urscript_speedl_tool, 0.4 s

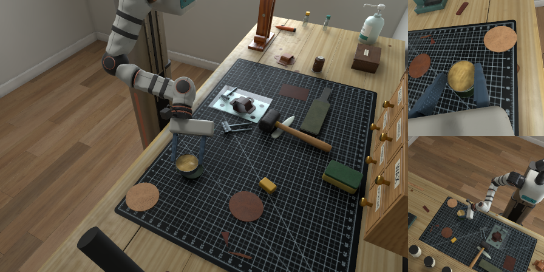R -85 628 533, -11 58 -81, -99 0 14, 68. Camera 691, 0 71 70, 100 0 0

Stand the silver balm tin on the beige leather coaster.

speedl(in_tool([0.071, 0.114, 0.065, -0.54, 0.02, 0.38]), a=5)
rq_move(88)
